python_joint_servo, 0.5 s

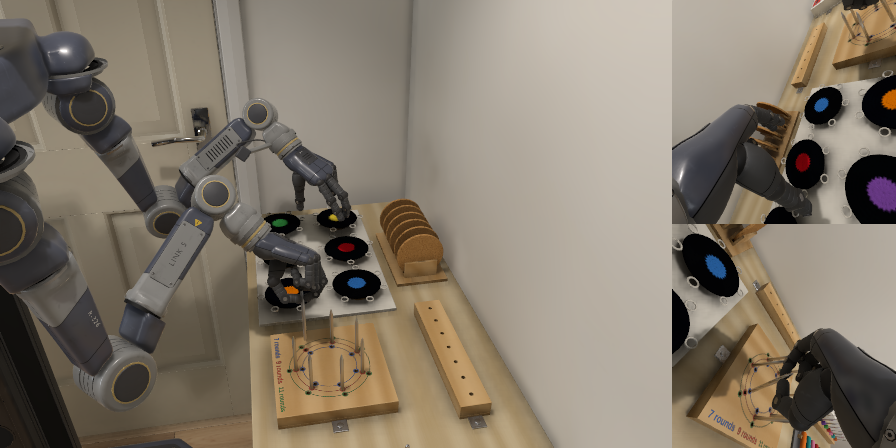R joints -21 18 -23 106 -39 -100 19, 449 -80 108, 10 -44 -89, 100 4 9, 0, tips 18 36 106, 20 53 108, 7 44 67, -10 41 60, -22 41 54. L joints 32 27 -20 102 41 -90 -44, 515 209 130, 19 -1 -98, -69 71 -14, 96, tips 15 12 123, 23 -106 124, 6 -106 125, -10 -40 66, -21 -39 60. Torso joints 581. Base. Camera 402 -830 704, 12 86 -50, 99 -15 -3
right.servo_j([-0.368, 0.319, -0.405, 1.858, -0.672, -1.751, 0.331])
right.gripper.move(0.000)
right.move_thumb(0.018, 0.036, 0.106)
right.move_index(0.020, 0.053, 0.108)
right.move_middle(0.007, 0.044, 0.067)
right.move_ring(-0.010, 0.041, 0.060)
right.move_little(-0.022, 0.041, 0.054)
left.servo_j([0.555, 0.467, -0.353, 1.778, 0.719, -1.574, -0.769])
left.gripper.move(0.096)
left.move_thumb(0.015, 0.012, 0.123)
left.move_index(0.023, -0.106, 0.124)
left.move_middle(0.006, -0.106, 0.125)
left.move_ring(-0.010, -0.040, 0.066)
left.move_little(-0.021, -0.039, 0.060)
torso.move(0.581)
base.move(0.000, 0.000, 0.000)

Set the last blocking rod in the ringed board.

right.servo_j([-0.366, 0.283, -0.408, 1.836, -0.681, -1.707, 0.362])
right.gripper.move(0.001)
right.move_thumb(0.018, 0.039, 0.105)
right.move_index(0.019, 0.051, 0.107)
right.move_little(-0.021, 0.041, 0.054)
left.move_ring(-0.010, -0.039, 0.067)
